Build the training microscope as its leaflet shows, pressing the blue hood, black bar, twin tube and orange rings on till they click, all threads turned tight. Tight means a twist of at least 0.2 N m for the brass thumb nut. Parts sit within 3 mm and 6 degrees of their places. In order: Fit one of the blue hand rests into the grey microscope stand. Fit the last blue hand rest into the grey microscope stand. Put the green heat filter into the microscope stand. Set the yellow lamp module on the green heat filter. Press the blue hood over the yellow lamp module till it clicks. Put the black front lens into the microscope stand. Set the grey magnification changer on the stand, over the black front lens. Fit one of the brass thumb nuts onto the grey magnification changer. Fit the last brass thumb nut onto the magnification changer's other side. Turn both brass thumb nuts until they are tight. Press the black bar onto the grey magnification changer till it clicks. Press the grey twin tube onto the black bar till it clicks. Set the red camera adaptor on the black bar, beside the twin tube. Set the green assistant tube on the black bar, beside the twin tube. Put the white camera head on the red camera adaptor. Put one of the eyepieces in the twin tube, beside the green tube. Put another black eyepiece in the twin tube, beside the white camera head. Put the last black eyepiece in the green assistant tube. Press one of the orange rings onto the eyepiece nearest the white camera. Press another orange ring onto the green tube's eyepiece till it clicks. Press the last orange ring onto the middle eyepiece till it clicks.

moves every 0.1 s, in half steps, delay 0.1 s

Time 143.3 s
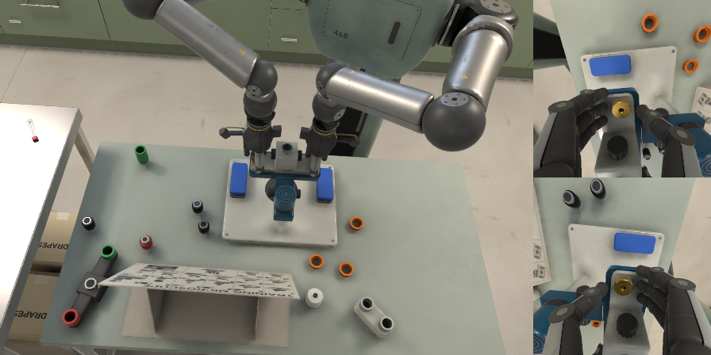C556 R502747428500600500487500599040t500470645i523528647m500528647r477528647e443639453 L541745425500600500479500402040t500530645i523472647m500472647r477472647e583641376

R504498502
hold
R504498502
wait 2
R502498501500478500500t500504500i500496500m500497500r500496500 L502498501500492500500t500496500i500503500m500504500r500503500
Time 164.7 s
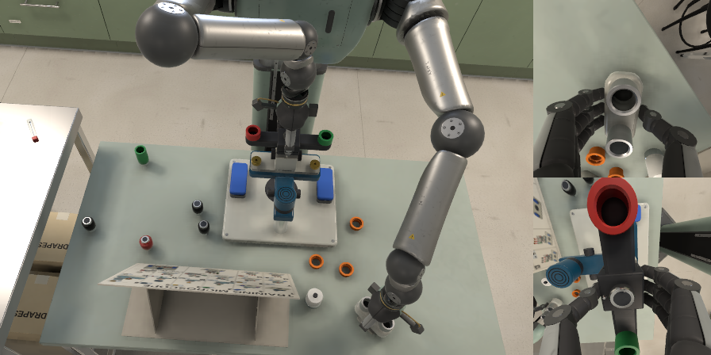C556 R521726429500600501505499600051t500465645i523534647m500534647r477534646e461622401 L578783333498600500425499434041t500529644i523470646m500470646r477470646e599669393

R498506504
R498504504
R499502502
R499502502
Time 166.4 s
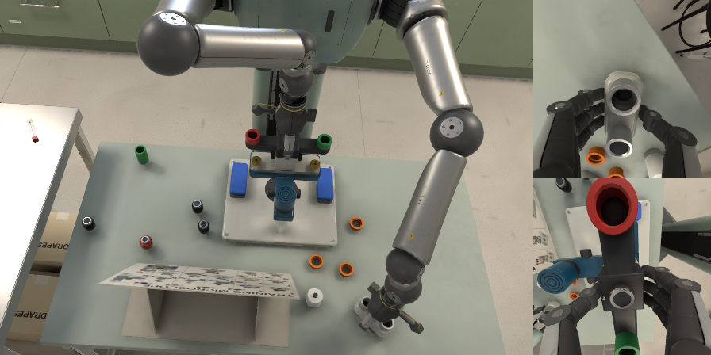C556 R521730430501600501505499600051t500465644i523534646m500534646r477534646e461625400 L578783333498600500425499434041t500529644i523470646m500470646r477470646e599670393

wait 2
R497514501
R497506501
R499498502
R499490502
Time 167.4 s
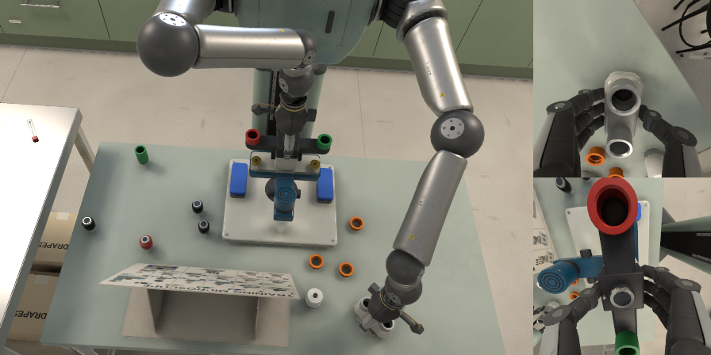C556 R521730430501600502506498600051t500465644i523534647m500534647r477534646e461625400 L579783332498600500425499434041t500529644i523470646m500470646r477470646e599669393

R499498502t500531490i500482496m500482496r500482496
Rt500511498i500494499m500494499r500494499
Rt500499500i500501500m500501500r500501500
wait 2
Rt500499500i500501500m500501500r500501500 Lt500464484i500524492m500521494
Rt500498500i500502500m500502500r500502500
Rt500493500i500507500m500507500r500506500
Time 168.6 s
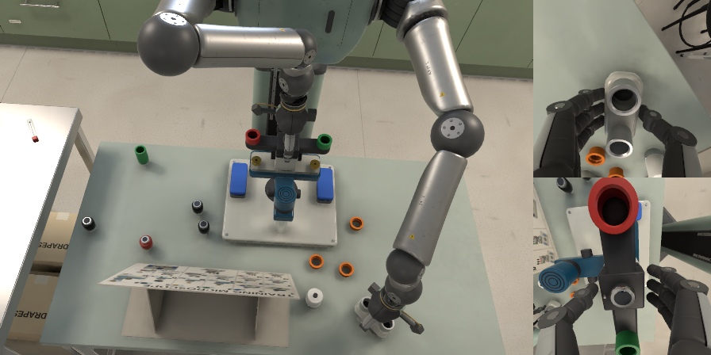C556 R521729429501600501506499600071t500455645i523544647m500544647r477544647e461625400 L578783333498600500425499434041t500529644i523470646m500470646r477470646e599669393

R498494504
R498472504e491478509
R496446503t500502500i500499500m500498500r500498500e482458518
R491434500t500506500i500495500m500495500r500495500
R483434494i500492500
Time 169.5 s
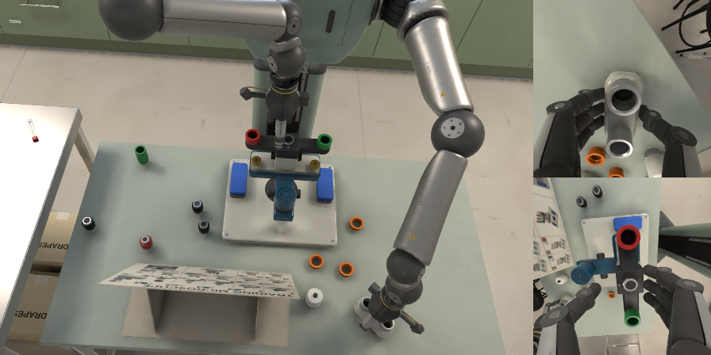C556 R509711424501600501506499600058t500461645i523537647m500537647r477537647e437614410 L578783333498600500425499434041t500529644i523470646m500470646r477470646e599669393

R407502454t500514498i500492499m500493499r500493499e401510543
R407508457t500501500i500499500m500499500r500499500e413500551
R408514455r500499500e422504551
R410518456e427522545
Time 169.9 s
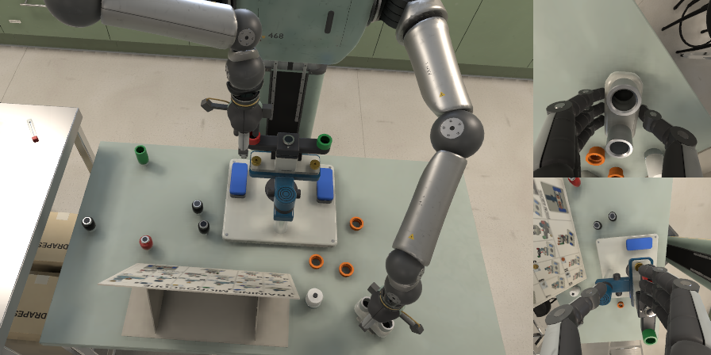C556 R488712413501600501505499600047t500468644i523532647m500533647r477533646e417615421 L578783333498600500425499434041t500529644i523470646m500470646r477470646e599669393

R410524456e432534540
R412528457
R414532458
R415536459
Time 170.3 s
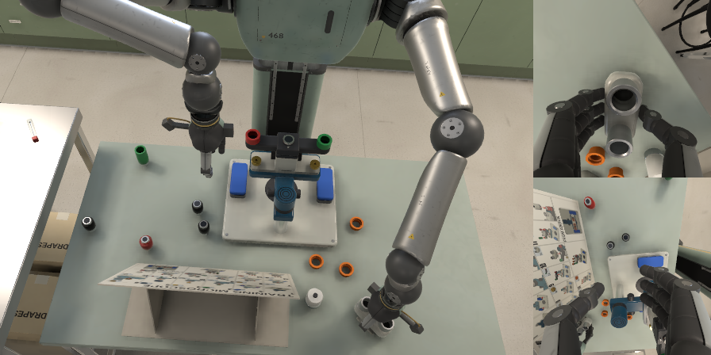C556 R468718403501600501505499600052t500465645i523534647m500534647r477533646e402623431 L578783333498600500425499434041t500529644i523470646m500470646r477470646e600669393

R417542460
R417548460e472532522
R423552462e480532515
R428558465e482542509
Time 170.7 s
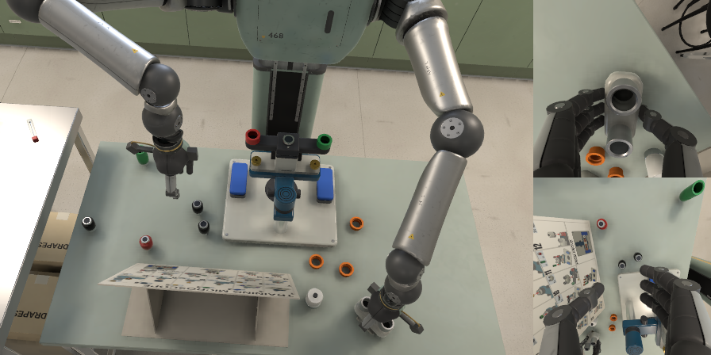C556 R450729394501600501505499600052t500465645i523534647m500534647r477533646e395631437 L578783333498600500425499434041t500529644i523470646m500470646r477470646e599669393

R433566468
R437572469497498501500 L501496503
R444580473
R455584478e499552488
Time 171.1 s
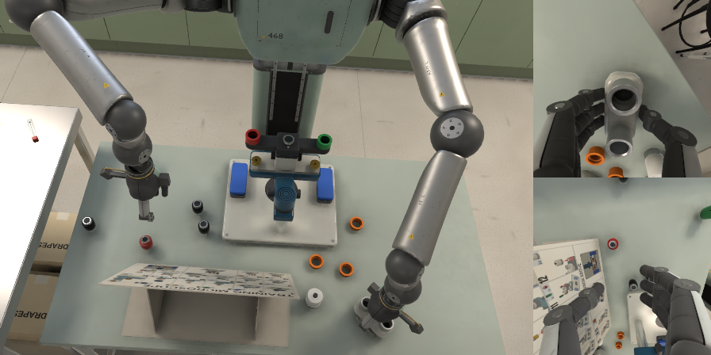C556 R435745387501600501504499600052t500465645i523534647m500534647r477533646e393640437 L578783333498600500425499434041t500529644i523470646m500470646r477470646e600669393

R466588483e503566486
R475594488e506568483
R487586494497500501500e511558483
R498570499e513540482
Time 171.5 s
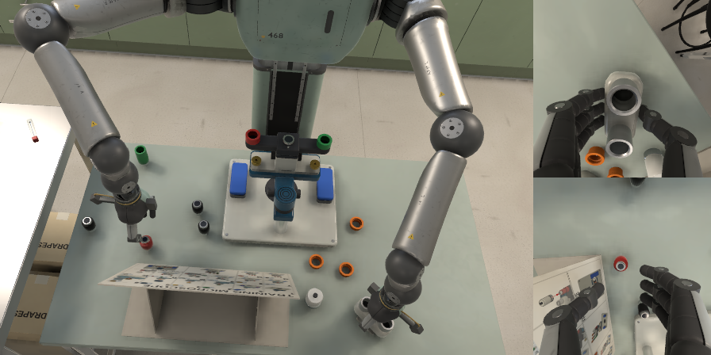C556 R427765383500600501504499600052t500465645i523534647m500534647r477533646e393654435 L578783332498600500425499434041t500529644i523470646m500470646r477470646e599669393

R502540501
R504512502
hold
hold
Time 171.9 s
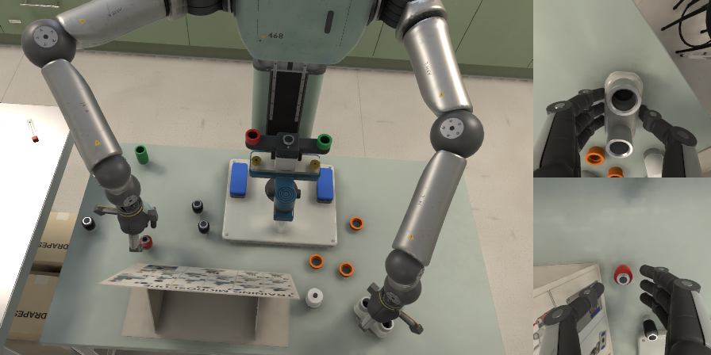C556 R427773383500600500504500600052t500465645i523534647m500534647r477533646e394657433 L578783332498600500425499434041t500529644i523470646m500470646r477470646e600669393

R502498501
hold
R502500501
R502514501
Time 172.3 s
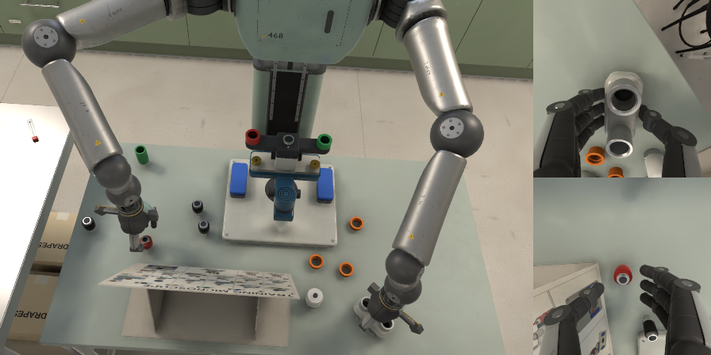C556 R427773383500600500504500600052t500465645i523534647m500534647r477533646e394657433 L578783333498600500425499434041t500529644i523470646m500470646r477470646e599669393

R503530499503500499500
R503534499
R502532501
R501526503
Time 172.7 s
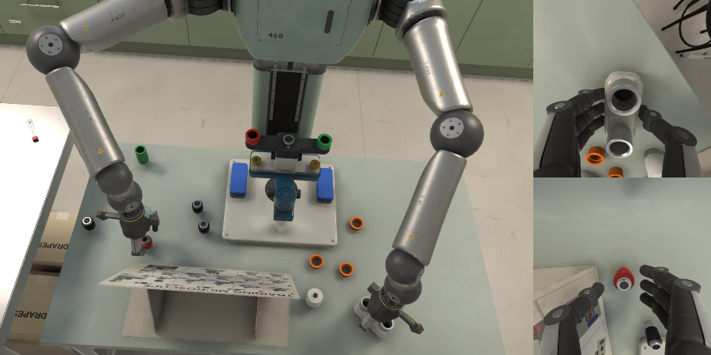C556 R427780382501600502504498600052t500465645i523534647m500534647r477533646e397660431 L578783332498600500425499434041t500529644i523470646m500470646r477470646e599669393

R501518503
R502508501
hold
hold
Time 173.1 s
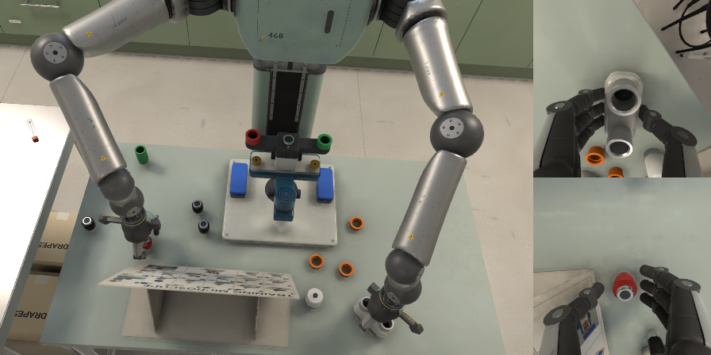C556 R427783382501600501504499600052t500465645i523534647m500534647r477533646e397662430 L578783332498600500425499434041t500529644i523470646m500470646r477470646e599669393

Rt500501501i500498500m500498500r500499501
Rt500505501i500494500m500494500r500495501
Rt500508500i500491500m500491500r500492500
Rt500511500i500489500m500489500r500489500
Rt500506500i500494500m500494500r500494500
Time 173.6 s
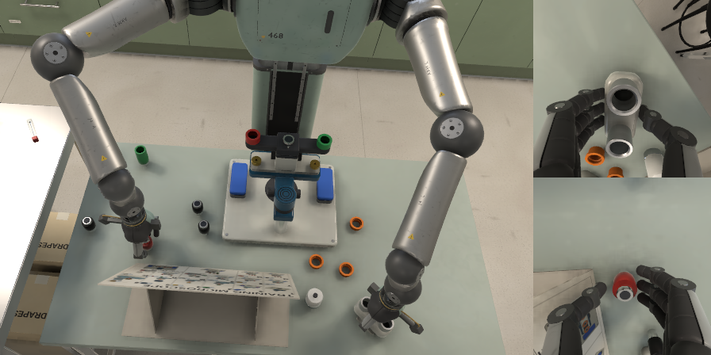C556 R427783382501600501504499600037t500471645i523525647m500526647r477526647e397662430 L578783332498600500425499434041t500529644i523470646m500470646r477470646e599669393

Rt500505500i500495500m500494500r500494500
Rt500501499i500499499m500499499r500499499
Rt500504499i500498499m500497499r500498499
Rt500505498i500498499r500498499
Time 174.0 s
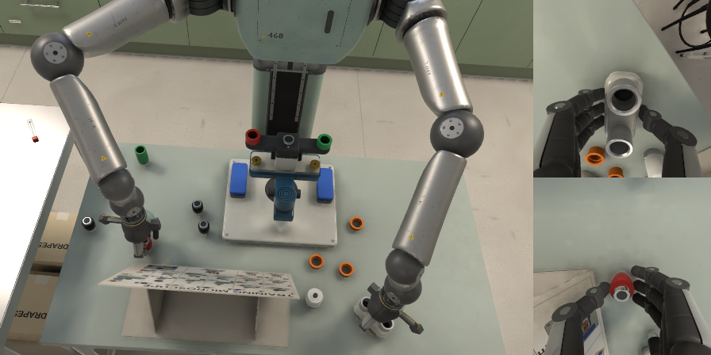C556 R427783382501600501504499600032t500474645i523521646m500523647r477522646e397662430 L578783332498600500425499434041t500529644i523470646m500470646r477470646e599669393

Rt500506499m500496499
Rt500505499i500498500
Rm500495499r500499500
Rm500494499r500499500
Ri500499500
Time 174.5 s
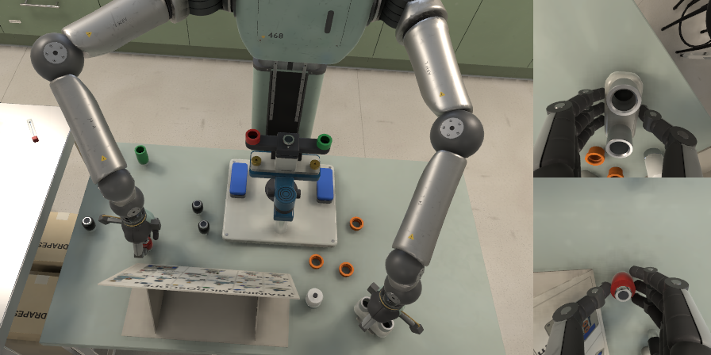C556 R427783382501600501504499600030t500476645i523519646m500524647r477520646e397662430 L578783332498600500425499434041t500529644i523470646m500470646r477470646e599669393

Rr500499500
R503498504
R504496502
R504496502
hold
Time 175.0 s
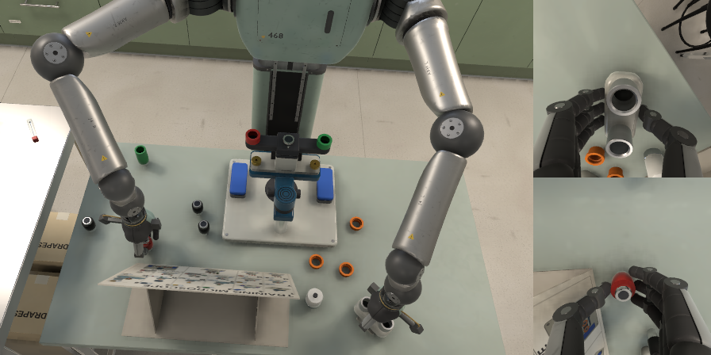C556 R428783382501600501504499600030t500476645i523518646m500524647r477519646e397662430 L578783332498600500425499434041t500529644i523470646m500470646r477470646e599669393

hold
L498468508500498500500
L494440517500494500500t500464485i500524491m500520495r500524492
L482420533498488499500
L471414555500484500500
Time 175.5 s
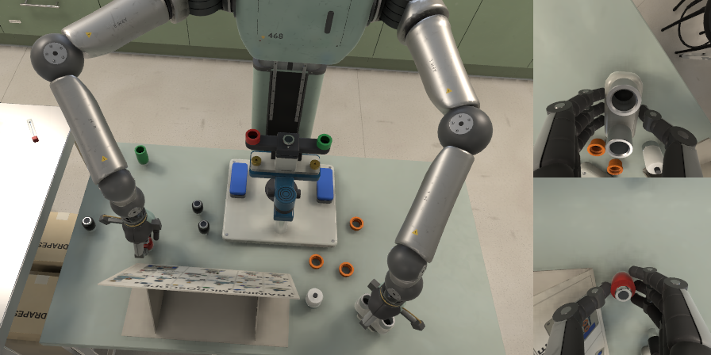C556 R428783382501600501504499600030t500476645i523518646m500524647r477519646e397662430 L577775335499600500427499431041t500530644i523471646m500470646r477471646e607661394

L461414566500482500500
L459420571502480501500
L458428573502482501500
L455428574502482501500
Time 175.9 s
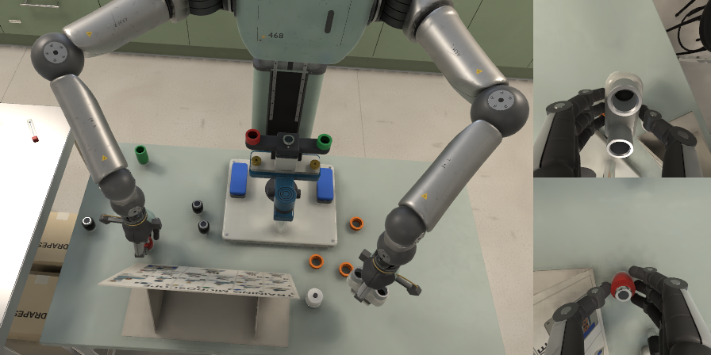C556 R428783382501600501504499600030t500476645i523518646m500524647r477519646e397662430 L568757349499600500438499422041t500530644i523471646m500471646r477471646e618651397

L454432576503482499500
L454434576503482499500e501456503
L454436576500482500500e488442501
L453436579502482501500e479436501
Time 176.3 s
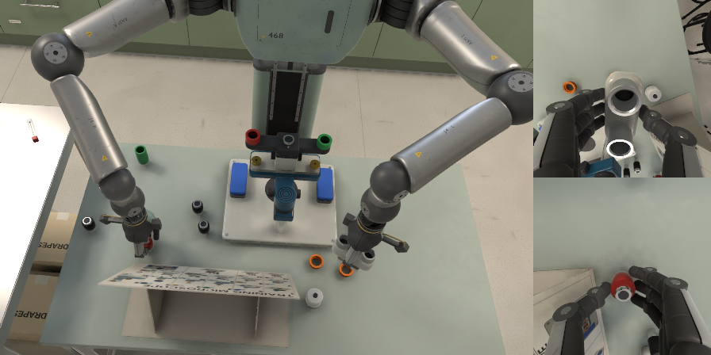C556 R428783382501600501504499600030t500476645i523518646m500524647r477519646e398662430 L559743365499600499449499414041t500530644i523471646m500471646r477471646e619642398

L453436584502480501500e481444502
L453438582502480501500e474440503
L453440579503482499500e464444500
L453440579503482499500e464454500
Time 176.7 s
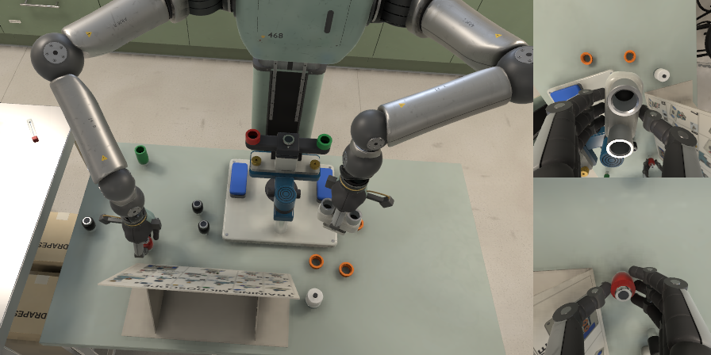C556 R428783382501600501504499600030t500476645i523518646m500524647r477519646e398662430 L548729383499600499462499407041t500530644i523471646m500471646r477471646e614628399

L449442582502482501500e460444505
L451444583502482501500e454444507
L449444586502482501500e454456504
Rm500493498 L449448586502482501500e450466502
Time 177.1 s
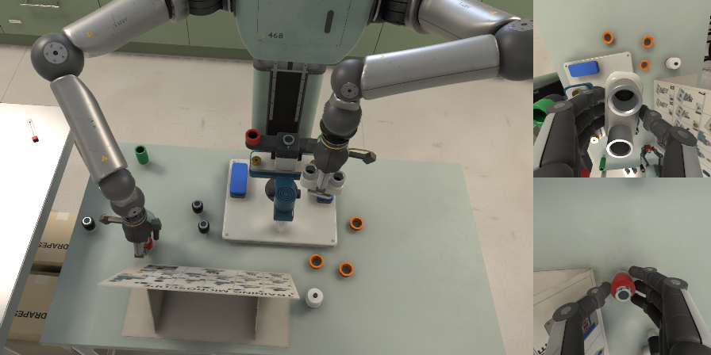C556 R428783382501600501504499600030t500476645i523518646m500524647r477519646e398662430 L537717401499600500475500403041t500530644i523471646m500471646r477471646e605617400

L450452585502482501500e445470502
L449456586502482501500e436472504
L451470583502484501500e435478502
L454486576502486501500e431490500
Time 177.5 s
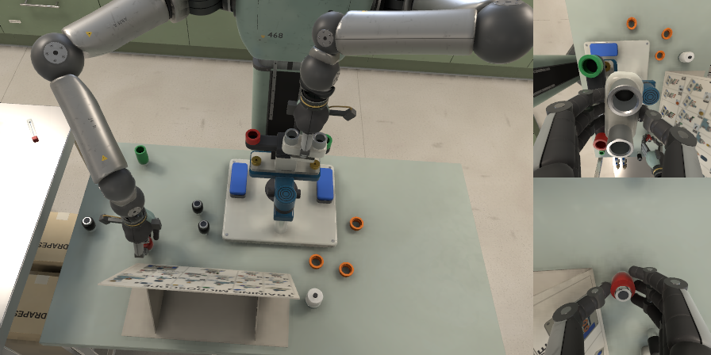C556 R428783382501600501504499600030t500476645i523518646m500524647r477519646e398662430 L526708420499600500489500401041t500530644i523471646m500471646r477471646e591610401

L474512549503490499500e448508492
L490532524502494501500e468522489
L498526508
L503510504500498500500
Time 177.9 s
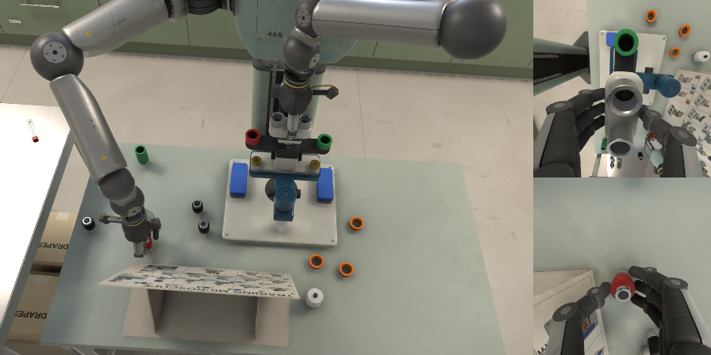C556 R427783382501600501504499600030t500476645i523518646m500524647r477519646e398662429 L521712429500600501495501400041t500530644i523471646m500471646r477471646e583613399

hold
L501498503
hold
hold
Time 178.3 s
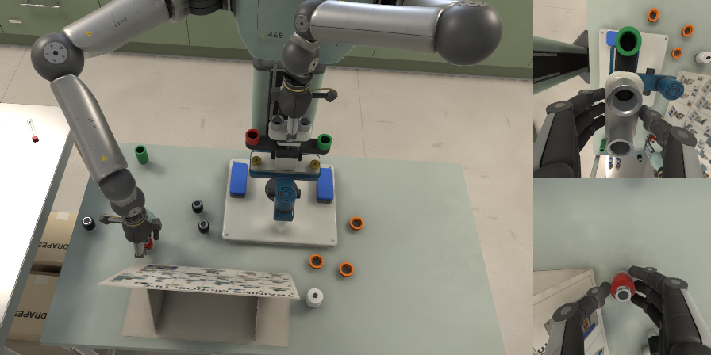C556 R428783382501600501504499600030t500476645i523518646m500524647r477519646e398662430 L521713429500600500496500400041t500530644i523471646m500471646r477471646e582613399

hold
hold
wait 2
L504498502
L504498502
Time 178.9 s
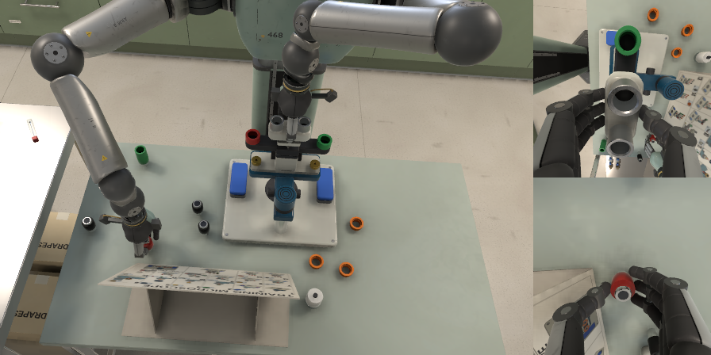C556 R428783382501600501504499600030t500476645i523518646m500524647r477519646e398662430 L521713429500600500496500400041t500530644i523471646m500471646r477471646e583613399

hold
hold
L503500504498502504500
L503502504
L505506504498502504500
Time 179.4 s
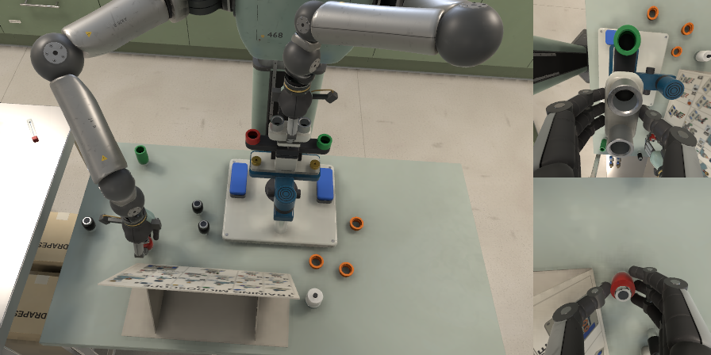C556 R428783382501600501504499600030t500476645i523518646m500524647r477519646e398662430 L521714429499600500495500400041t500530644i523471646m500471646r477471646e583614399

L504506502
L504506502
L502504501
L503504504
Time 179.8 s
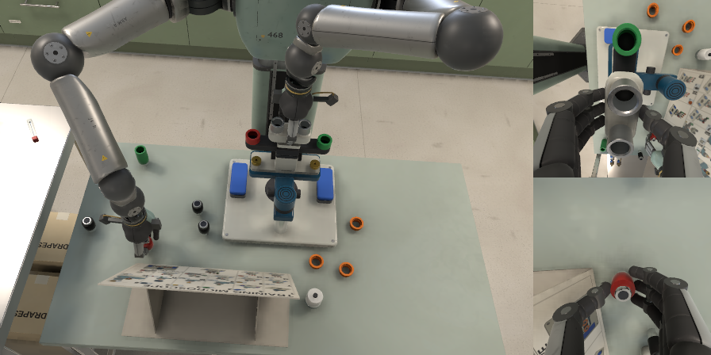C556 R428783382501600501504499600030t500476645i523518646m500524647r477519646e398662430 L521716428498600499494499400041t500530644i523471646m500471646r477471646e583615398

L503502504
L503502504
hold
hold
